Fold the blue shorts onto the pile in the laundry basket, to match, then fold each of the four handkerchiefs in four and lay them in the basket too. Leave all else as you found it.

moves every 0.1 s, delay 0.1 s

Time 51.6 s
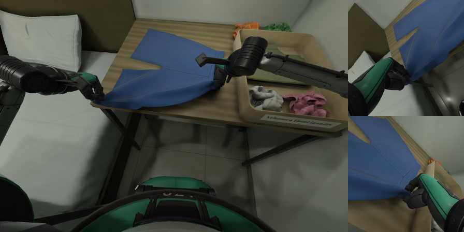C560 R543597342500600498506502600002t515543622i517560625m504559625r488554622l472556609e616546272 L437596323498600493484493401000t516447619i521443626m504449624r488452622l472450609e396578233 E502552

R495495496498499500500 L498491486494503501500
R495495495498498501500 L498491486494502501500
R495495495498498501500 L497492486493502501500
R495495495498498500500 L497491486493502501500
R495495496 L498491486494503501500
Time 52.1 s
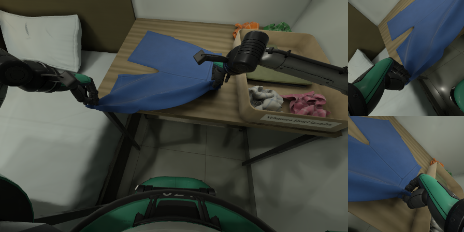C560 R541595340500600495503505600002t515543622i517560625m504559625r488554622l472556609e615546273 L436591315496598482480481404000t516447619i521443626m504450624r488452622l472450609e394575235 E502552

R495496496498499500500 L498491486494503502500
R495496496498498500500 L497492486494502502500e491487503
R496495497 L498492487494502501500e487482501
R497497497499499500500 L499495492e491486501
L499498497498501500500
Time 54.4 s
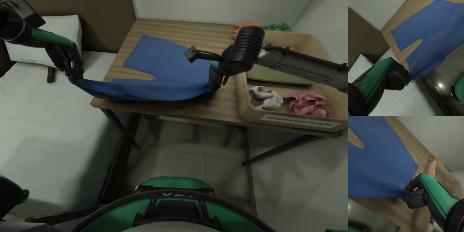C560 R536591334499600492509508599002t515542622i517560625m504559625r488554622l472556609e613545276 L432569328495597478475478406000t516447619i521443626m504450623r488452622l472450609e385556253 E502552

R500498498500503500500 L504485521503500500500
R500499499500502500500 L506486521
R500499500500502500500 L506486522502500499500
R500499499500503500500e499497502 L506486521502500499500
R500499499500503500500 L505486521
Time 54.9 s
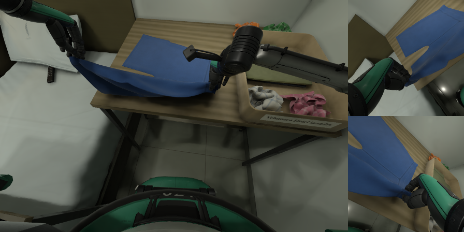C560 R536591333499600492514508599002t515542622i517560625m504559625r488554622l472556609e612546276 L434562339495598482475481405000t516447619i521443626m504450623r488452622l472450609e390556265 E502552

R500499499500503500500 L505486521502500500500
R500499499500503500500 L506486521
R500499499500503500500 L506485521502499500500
R500499499500503500500 L506485521503500499500
R500499499500503500500 L506486521
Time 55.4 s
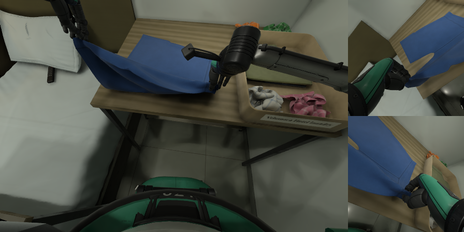C560 R536590333498600492519508598002t515542622i517560625m504559625r488554622l472556609e612545277 L437554351496599484476484404000t516447619i521443626m504450623r488452622l472450609e397553276 E502552

L505487520502500500500
R500499500499501500500 L503491512
hold
L500499500
hold
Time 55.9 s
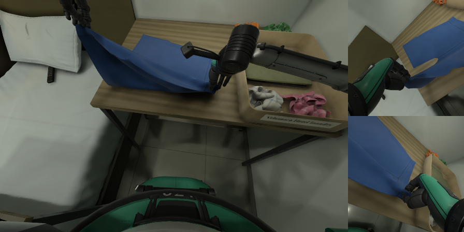C560 R536590333498600491521509597002t515542622i517560625m504559625r488554622l472556609e611545278 L439550357496599486475486404000t516447619i521443626m504450623r488452622l472450609e402550283 E502552

hold
hold
B502500500
B506499500
R500500500 B512497500
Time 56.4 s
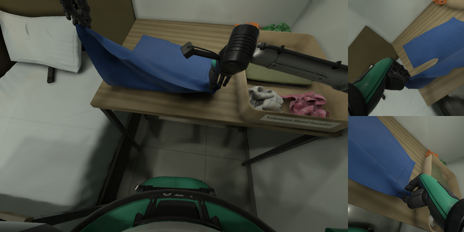C560 R536590333498600491521509597002t515542622i517560625m504559625r488554622l472556609e611545278 L439550358496599487475486404000t516447619i521443626m504450623r488452622l472450609e402551283 E502552

B519496500
B525495500
B529494500
B533493500
B536492500
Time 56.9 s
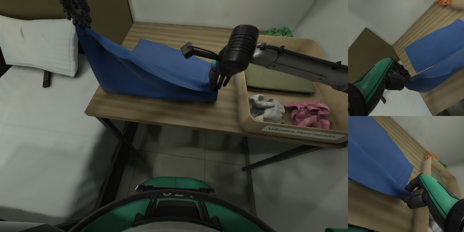C560 R536590332498600491521509597002t515542622i517560625m504559625r488554622l472556609e611545276 L439550358496599487475486404000t516447619i521443626m504450623r488452622l472450609e401551281 E502552

B538492501
B538492501
B538492500
B535492500
B532493500
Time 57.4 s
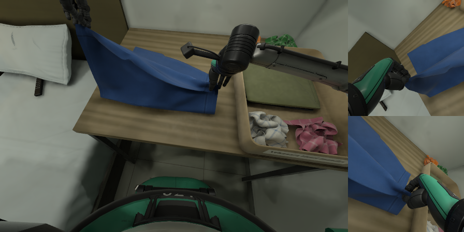C560 R536590332498600491521509597002t515542622i517560625m504559625r488554622l472556609e611545276 L439550358496599486475486404000t516447619i521443626m504450623r488452622l472450609e401551281 E502552

B527495500
B522496500
B516497500
B510498500
hold
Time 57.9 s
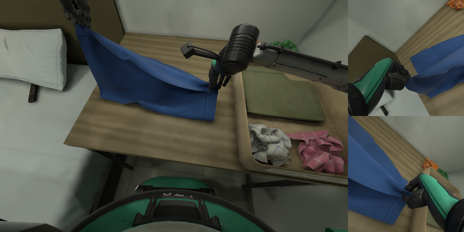C560 R536590332498600491521509597002t515542622i517560625m504559625r488554622l472556609e611545277 L439550358496599486475486404000t516447619i521443626m504450623r488452622l472450609e402550282 E502552

hold
hold
hold
hold
hold
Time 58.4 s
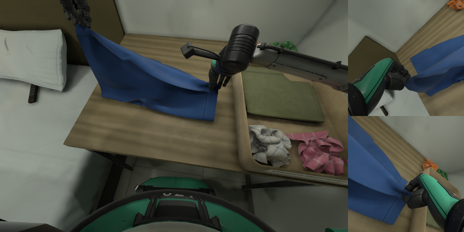C560 R536590333498600491521509597002t515542622i517560625m504559625r488554622l472556609e611545278 L439550358496599487475486404000t516447619i521443626m504450623r488452622l472450609e402551283 E502552

hold
hold
hold
hold
hold
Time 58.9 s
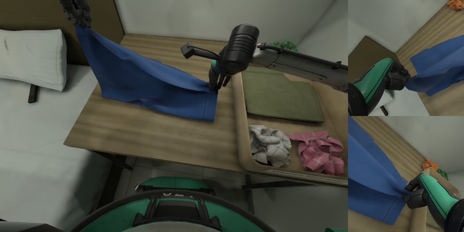C560 R536590333498600491521509597002t515542622i517560625m504559625r488554622l472556609e611545278 L439550358496599487475486404000t516447619i521443626m504450623r488452622l472450609e402551283 E502552

hold
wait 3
R501502502499500500500 L502506508
R502504504497500501500 L505513517501500500500
R502505505497500501500 L506517521502500500500
R502505505497500501500 L505517521502500500500
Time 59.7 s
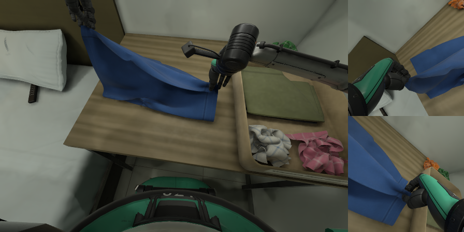C560 R537591334497599489521512597002t515542622i517560625m504559625r488554622l472556609e611546278 L440554362496599487475487404000t516447619i521443626m504450623r488452622l472450609e403551284 E502552

R502505504497500501500 L506516520502500499500
R503505504497500501500 L506515520
R503505504497500500500 L506515520502500500500
R502505505497500500500l500499500 L505516520502500500500
R502505505497500501500 L505516520
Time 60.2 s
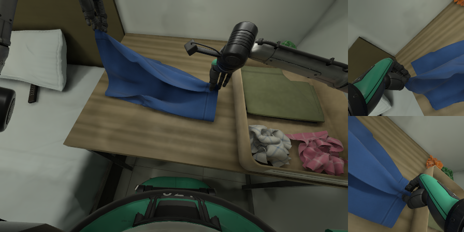C560 R538594336497598483521517596002t515542622i517560625m504559625r488554622l472556609e610546278 L443562373497599490475489404000t516447619i521443626m504450623r488452622l472450609e408553287 E502552

R502504505497501501500 L505516520502500499500
R502505504497501501500 L505518517
R502505503497500501500 L504520515502500500500
R502505503 L504520514503500500500
R502505503498500500500 L504520514
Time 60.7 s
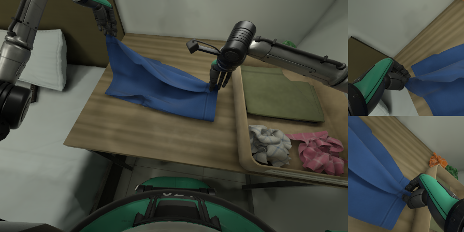C560 R539597338495597477521523595002t515542622i517560625m504559625r488554622l472555609e609547279 L445572383498600492475492404000t516447619i521443626m504450623r488452622l472450609e414555290 E502552

R502506503497500500500 L504521514502500500500
R502506503497500501500 L504521515
R502506503497500501500 L505521515502500499500
R502506503 L504520515
R502506503498500500500 L504521514502500500500
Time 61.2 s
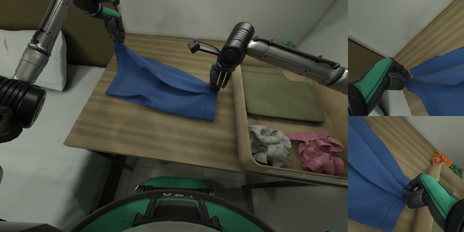C560 R539600340494596473521528594002t515542622i517560625m504559624r488554622l472555609e608548279 L447584391499600495475495403000t516447619i521443626m504450624r488452622l472450609e419557292 E502552

R502506503497500501500 L504520514502500500500
R502506502497500501500 L504520511502500500500
R502507502498500500500 L503520509502500500500
R501507502498500500500 L502521507502500500500
R501507502498500501500 L502521507
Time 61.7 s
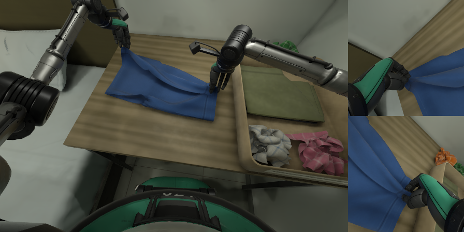C560 R540604341493595468520532592002t515542622i517560625m504558624r488554622l472555609e607549280 L449595398499600497475497403000t516447619i521443626m504450624r488452622l472450609e425558294 E502552

R501507502498500501500 L502521508502500499500
R501507502498500501500 L503521508
R501507502497500500500 L503521507
R502507502 L502519507501500500500
R501504501499500500500 L502512504
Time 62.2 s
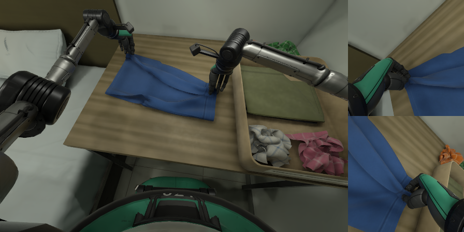C560 R541608342492593464520537591002t515542622i517560625m504558624r488554622l472555609e606551281 L450606402500600499475499403000t516447619i521443626m504450624r488452622l472450609e430559296 E502552

L501504501
hold
L499499500501500500500
R500500500
hold
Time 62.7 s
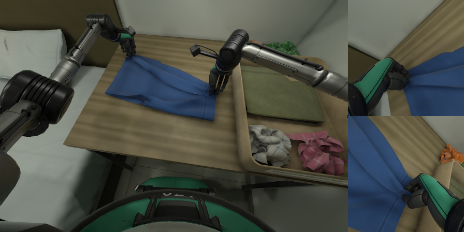C560 R541609342492593464520537591002t515542622i517560625m504558624r488554622l472555609e606551281 L451608403500600500474500403000t516447619i521443626m504450623r488452622l472450609e432559296 E502552

hold
R500499499502500500500t504527486i503480493m500492497 Lt503481489i499522490r500499500l500499500
R500499499504500499500t503523489i503482494m500493497 L500500500501500500500t501493497i499515494m500501499r500496500l500496500
R500499499505500499500t502516493i502487495m500495498r500501500l500502500 Lt500511503i500502498m500493501r500492500l501494500
R500499499506500499500t499503499i499495498m500499500r500504500l500505500 L500499500501500500500t500516505i501501499m500493502l500492500
R500499499506500499500t498490502i500504500m500505501r500508499l500507500 L500499500502500499500t499524505i500495499m500487502r500490500l501492500
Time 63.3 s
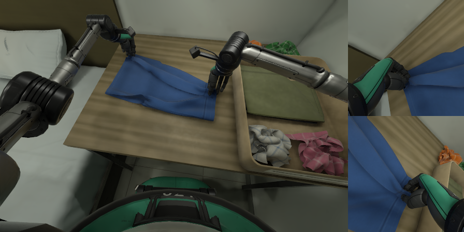C560 R541609342493595468520533592002t517542623i521559626m504558625r488554622l472555609e606551280 L451608403500600501474501403000t516448620i521442626m504449623r488448622l472447609e431559296 E502552

R500499499506500498500t498491502i500501500m500502500r500506500l500506500e503497498 Lt500514504i500498500m500495501r500495500l500494500
R500500499505500498500t498485501i500507500m500507500r500509500l500509500 Lt500510501i501493500m500493500r500491500l500493500
R499499500505500499500t499494501i500502500m500501500r500502500l500503500 L500499500501500500500t500502500i500498500m500499500r500497500l500496500
R500500499506500499500t500493500i500506500m500506500r500506500l500507500 L500500500502500500500t500506500i500493500m500494500r500493500l500492500
R500499499506500499500t500499500i500501500m500502500r500502500l500502500 Lt500501500i500498500m500499500r500499500l500497500
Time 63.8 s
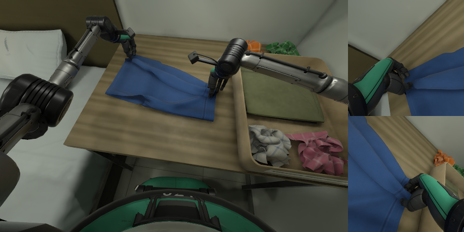C560 R541609343495597478521522595021t515528624i521564625m504564625r488564622l472566609e608551278 L451609403501600503474503403017t515469625i521438625m504437625r488437622l473436609e431561295 E502552

R500499499505500499500t500494500i500507500m500507500r500508500l500508500 L500500499501500500500t500506500i500493500m500494500r500493500l500493500
R499499499505500499500t500499500i500501500m500501500r500502500l500502500 L500500499501500499500t500502500i500498500m500498500r500498500l500498500
R500500499506500498500t500494500i500506500m500506500r500506500l500506500 L500500500502500499500t500508500i500493500m500493500r500493500l500493500
R500500499506500499500t500493500i500507500m500507500r500507500l500507500 Lt500508500r500495500
Lt500508500
